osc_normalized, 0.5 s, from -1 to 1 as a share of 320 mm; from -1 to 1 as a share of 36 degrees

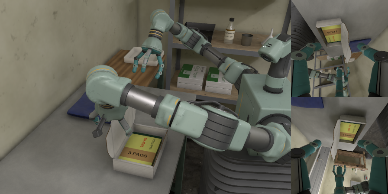R 508 -165 1151, 23 53 -81, -81 56 14, 104, tips 0 -60 147, 52 30 147, -52 30 147. L 571 207 1154, -1 -58 -81, 98 17 -13, 104, tips 0 60 147, 52 -30 147, -52 -30 147. Base. Camera 427 931 1657, 6 -86 -50, -100 -8 1

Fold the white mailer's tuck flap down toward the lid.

[0.097, 0.028, -0.017, 0.118, -0.078, -0.013, -0.46, 0.000, 0.000, 0.000, 0.000, 0.000, 0.000, 0.000, 0.000, 0.000, 0.039, -0.031, -0.012, -0.062, -0.016, 0.016, -0.47, 0.000, 0.000, 0.000, 0.000, 0.000, 0.000, 0.000, 0.000, 0.000, 0.000, 0.000, 0.000]
